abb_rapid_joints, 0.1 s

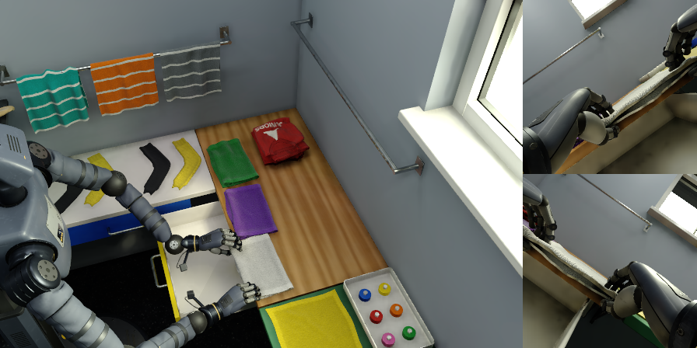R joints 32 34 -70 68 -88 -36 145, 653 -181 807, 76 19 -62, 60 15 78, 21, tips 15 30 124, 21 66 126, 4 66 126, -12 65 122, -28 67 109. L joints 42 14 -88 61 -66 -49 128, 653 8 807, 76 -19 -63, -61 15 -78, 22, tips 15 -29 124, 21 -66 125, 4 -66 126, -13 -66 122, -28 -67 109. Torso joints 750. Base. Camera 401 -1091 2397, 21 66 -73, 95 -31 -1
T_ROB_R: MoveAbsJ [32.4,33.9,-70.3,68.4,-87.9,-36.1,144.6], vmax, fine, tool0;
T_ROB_R: g_MoveTo 21.3;
T_ROB_R: Set_thumb [14.9,29.9,124.5];
T_ROB_R: Set_index [21.2,65.9,125.7];
T_ROB_R: Set_middle [4.2,66.5,126.0];
T_ROB_R: Set_ring [-12.3,65.2,121.9];
T_ROB_R: Set_little [-27.6,66.6,108.9];
T_ROB_L: MoveAbsJ [41.8,14.5,-87.7,61.4,-65.7,-48.8,128.3], vmax, fine, tool0;
T_ROB_L: g_MoveTo 21.8;
T_ROB_L: Set_thumb [14.7,-29.2,124.4];
T_ROB_L: Set_index [21.1,-66.3,125.4];
T_ROB_L: Set_middle [3.9,-65.5,125.6];
T_ROB_L: Set_ring [-12.6,-65.9,121.6];
T_ROB_L: Set_little [-27.8,-67.2,109.3];
Set_torso [750.0];
Set_base [0.0,0.0,0.0];

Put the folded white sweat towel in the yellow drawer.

T_ROB_R: MoveAbsJ [32.1,34.2,-70.2,68.9,-88.2,-36.6,144.6], vmax, fine, tool0;
T_ROB_R: g_MoveTo 11.8;
T_ROB_R: Set_thumb [14.9,33.4,124.5];
T_ROB_R: Set_index [21.2,60.7,125.7];
T_ROB_R: Set_middle [4.2,60.5,125.0];
T_ROB_R: Set_ring [-12.3,59.2,121.9];
T_ROB_R: Set_little [-27.6,61.6,108.9];
T_ROB_L: MoveAbsJ [41.9,14.4,-87.9,61.7,-65.5,-49.8,127.9], vmax, fine, tool0;
T_ROB_L: g_MoveTo 13.2;
T_ROB_L: Set_thumb [14.7,-33.1,124.4];
T_ROB_L: Set_index [21.1,-62.2,125.4];
T_ROB_L: Set_middle [3.8,-60.3,125.7];
T_ROB_L: Set_ring [-12.6,-60.9,121.6];
T_ROB_L: Set_little [-27.8,-62.2,109.3];
Set_base [-0.2,0.0,0.0];
